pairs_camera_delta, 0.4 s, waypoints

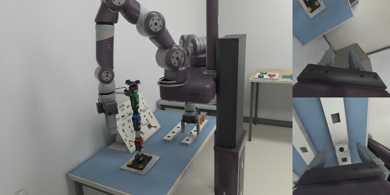R 300 232 1629, 8 96 27, 86 7 -50, 94. L -139 125 978, 8 95 29, 37 24 -90, 48. Base. Camera 762, -8 -95 -29

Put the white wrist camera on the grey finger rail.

R: position x=+1 y=+14 z=+4 rotation rx=+0.3 ry=+0.0 rz=-0.1 | L: position x=+0 y=+0 z=+0 | base forward=+0 left=+0 turn_left=+0.0
